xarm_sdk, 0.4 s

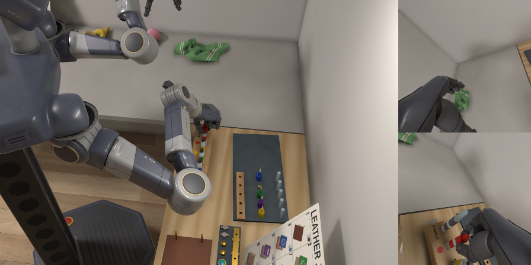R 486 -84 114, 0 0 -100, 99 15 0, 5, tips 16 32 125, 16 60 126, 6 45 70, -10 42 62, -22 41 56. L 478 263 381, 0 0 -100, -100 0 0, 96, tips 15 12 123, 21 -106 124, 4 -106 125, -13 -107 122, -28 -104 102. Base. Camera 97 -908 1041, 28 63 -72, 91 -40 0
right.set_servo_cartesian([485.9, -84.0, 114.4, 179.7, 0.0, 98.6])
right.set_gripper_position(42)
right.move_thumb(15.9, 32.5, 124.9)
right.move_index(16.2, 59.6, 125.7)
right.move_middle(6.3, 44.8, 69.9)
right.move_ring(-9.9, 41.6, 62.2)
right.move_little(-21.8, 40.9, 55.9)
left.set_servo_cartesian([477.5, 262.5, 381.5, 180.0, 0.0, -90.0])
left.set_gripper_position(850)
left.move_thumb(15.1, 12.0, 123.1)
left.move_index(21.1, -105.7, 124.2)
left.move_middle(4.0, -106.2, 125.3)
left.move_ring(-12.5, -106.9, 121.5)
left.move_little(-28.1, -104.4, 102.2)
base.move(0.0, 0.0, 0.0)

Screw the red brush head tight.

right.set_servo_cartesian([485.6, -83.4, 114.5, 179.7, 0.0, 98.6])
right.set_gripper_position(101)
right.move_thumb(11.5, 28.4, 124.3)
right.move_index(18.7, 64.5, 125.7)
right.move_middle(6.2, 44.8, 69.9)
right.move_ring(-10.0, 41.6, 62.4)
right.move_little(-21.5, 40.9, 55.9)
left.set_servo_cartesian([477.6, 262.8, 381.4, 179.9, 0.0, -90.0])
base.move(0.1, 0.0, 0.0)
